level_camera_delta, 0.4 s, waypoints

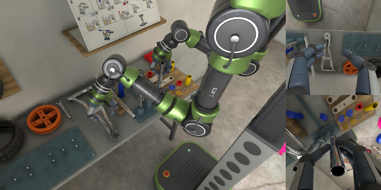R 114 704 737, 5 100 4, 97 -6 23, 12, tips 0 -15 145, 12 13 147, -12 15 147. L -133 695 473, 0 100 0, -81 0 -59, 48, tips 0 33 145, 12 -32 146, -12 -32 146. Base. Camera 960, 3 77 64, 100 -4 0

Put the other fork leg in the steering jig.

R500510500500500500488t500511496i500491496m500490497 L500500500500500500501t500500500i500500500m500500500 B500500500
